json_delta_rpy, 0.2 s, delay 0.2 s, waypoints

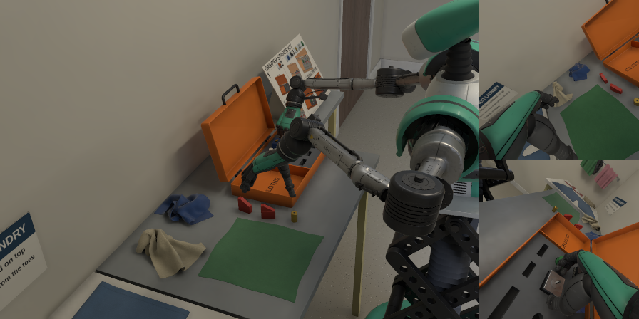R 563 -267 857, 1 1 -100, -1 100 1, 48, tips 15 15 124, 24 79 125, 7 78 125, -10 42 56, -22 42 51. L 413 301 1062, 0 0 -100, -100 2 0, 96, tips 15 12 123, 21 -106 124, 4 -106 125, -13 -107 122, -28 -104 102. Base. Camera -42 1355 1838, 39 -77 -51, -91 -42 -6

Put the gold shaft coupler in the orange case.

{"right": {"position": {"x": -8.8, "y": 21.4, "z": 35.1}, "rotation": {"roll": 0.0, "pitch": 0.0, "yaw": -0.1}, "grip": 0.39, "thumb": {"thumb_x": 0.0, "thumb_y": 5.0, "thumb_z": 0.0}, "index": {"index_x": 0.0, "index_y": -6.2, "index_z": 0.0}, "middle": {"middle_x": 0.0, "middle_y": -5.0, "middle_z": 0.0}, "ring": {"ring_x": 0.0, "ring_y": -2.0, "ring_z": 10.0}, "little": {"little_x": 1.0, "little_y": -3.0, "little_z": 8.0}}, "left": {"position": {"x": -0.1, "y": 0.8, "z": -0.1}}}
